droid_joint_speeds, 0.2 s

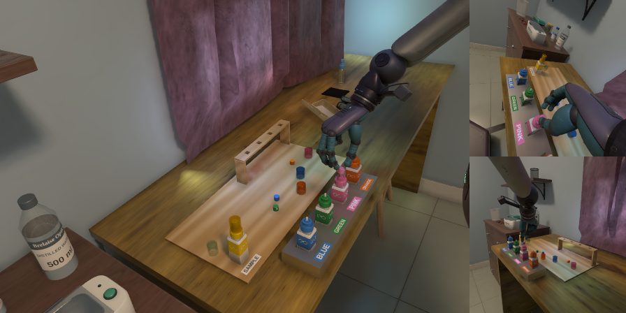R joints 77 64 57 120 -22 23 -63, 403 -41 148, -11 17 -98, 67 74 5, 18, tips 16 31 125, 24 62 125, 5 67 125, -10 42 57, -21 41 52. Torso joints 762. Base. Camera 157 647 635, 54 -65 -54, -81 -59 -9

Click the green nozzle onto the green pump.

[-0.84, -0.30, -0.46, 0.05, 0.19, -1.07, 0.67, 0.77, -0.002, 0.007, -0.003, 0.000, 0.000, 0.000, 0.003, -0.021, 0.000, 0.000, -0.001, 0.015, -0.001, 0.000, 0.020, -0.001, 0.000, 0.000, 0.00]
